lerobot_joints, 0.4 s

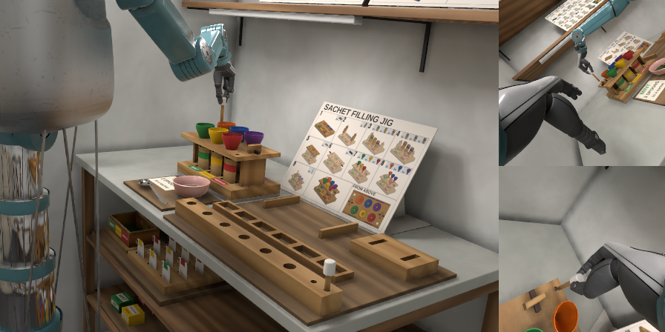R joints 44 16 -19 67 11 -71 21, 624 -276 241, 0 -1 -100, 98 -18 0, 6, tips 16 32 124, 15 61 125, 7 45 63. L joints 17 32 -28 97 81 -41 -50, 464 101 231, 27 -44 -86, -45 73 -51, 96, tips 15 12 123, 21 -106 124, 4 -106 125. Torso joints 523. Base. Camera -1029 -821 495, 93 25 -26, 28 -96 7
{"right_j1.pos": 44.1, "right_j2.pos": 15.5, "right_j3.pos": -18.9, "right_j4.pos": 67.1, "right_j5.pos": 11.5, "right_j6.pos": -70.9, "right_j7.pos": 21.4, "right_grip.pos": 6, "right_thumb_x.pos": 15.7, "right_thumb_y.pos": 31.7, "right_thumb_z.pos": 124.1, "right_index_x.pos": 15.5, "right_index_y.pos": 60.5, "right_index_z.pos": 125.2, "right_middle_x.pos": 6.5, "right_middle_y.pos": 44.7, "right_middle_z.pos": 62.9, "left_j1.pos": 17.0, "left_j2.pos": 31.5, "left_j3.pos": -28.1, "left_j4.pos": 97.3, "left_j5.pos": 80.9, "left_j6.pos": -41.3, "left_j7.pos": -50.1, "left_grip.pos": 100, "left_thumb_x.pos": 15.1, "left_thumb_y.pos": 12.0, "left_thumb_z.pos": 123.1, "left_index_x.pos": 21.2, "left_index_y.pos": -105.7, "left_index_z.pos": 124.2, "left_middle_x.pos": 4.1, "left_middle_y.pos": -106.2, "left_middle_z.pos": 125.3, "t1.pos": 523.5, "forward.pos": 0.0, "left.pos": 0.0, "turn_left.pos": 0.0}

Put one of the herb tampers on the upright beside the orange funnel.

{"right_j1.pos": 43.2, "right_j2.pos": 15.4, "right_j3.pos": -18.7, "right_j4.pos": 66.3, "right_j5.pos": 11.6, "right_j6.pos": -68.9, "right_j7.pos": 21.2, "right_grip.pos": 0, "right_thumb_x.pos": 16.8, "right_thumb_y.pos": 46.9, "right_thumb_z.pos": 119.1, "right_index_x.pos": 18.1, "right_index_y.pos": 44.6, "right_index_z.pos": 119.3, "right_middle_x.pos": 6.5, "right_middle_y.pos": 44.8, "right_middle_z.pos": 62.8, "left_j1.pos": 17.0, "left_j2.pos": 31.5, "left_j3.pos": -28.1, "left_j4.pos": 97.3, "left_j5.pos": 81.0, "left_j6.pos": -41.3, "left_j7.pos": -50.2, "left_grip.pos": 100, "left_thumb_x.pos": 15.1, "left_thumb_y.pos": 12.0, "left_thumb_z.pos": 123.1, "left_index_x.pos": 21.2, "left_index_y.pos": -105.7, "left_index_z.pos": 124.2, "left_middle_x.pos": 4.1, "left_middle_y.pos": -106.2, "left_middle_z.pos": 125.3, "t1.pos": 523.5, "forward.pos": 0.0, "left.pos": 0.0, "turn_left.pos": 0.0}
